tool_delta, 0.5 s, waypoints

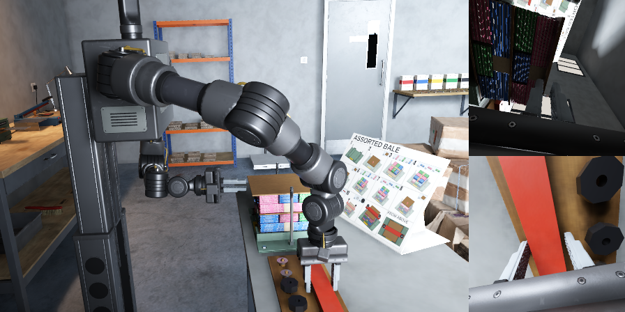R 192 560 809, 0 100 0, -100 0 -5, 55. L 13 423 1167, 100 0 -7, 0 -100 0, 13. Base. Camera 583, -1 27 96, 100 3 0

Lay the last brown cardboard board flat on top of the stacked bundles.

R500500500502500501500 L500508508500515500500 B500500500
